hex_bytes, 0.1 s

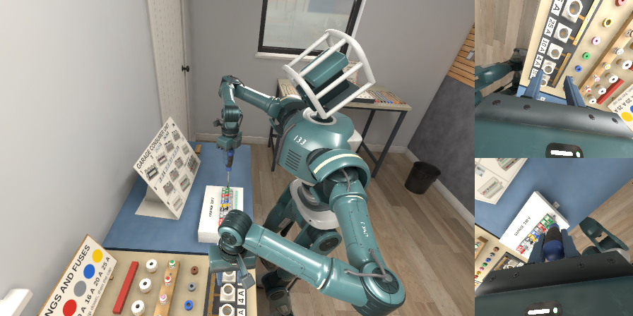R 2 618 858, 0 100 0, 57 1 82, 29. L 21 652 360, -2 100 0, -99 -2 -16, 42. Base. Camera 847, 4 58 81, 100 -6 0

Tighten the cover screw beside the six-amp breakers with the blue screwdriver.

7F97F07F97EE8055CCFF98008008008008008009F0800800800
